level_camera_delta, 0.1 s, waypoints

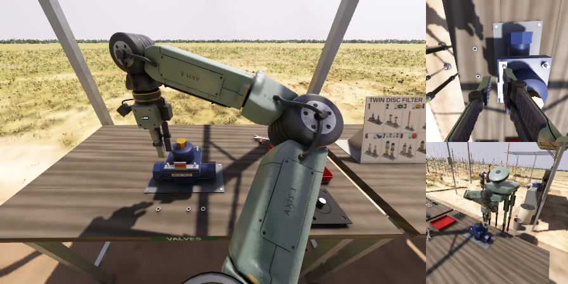R -151 267 337, 3 100 -3, 4 3 100, 19. Base. Camera 464, 0 58 82, 100 0 0

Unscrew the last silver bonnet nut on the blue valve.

R493493577505505503499 B500500500
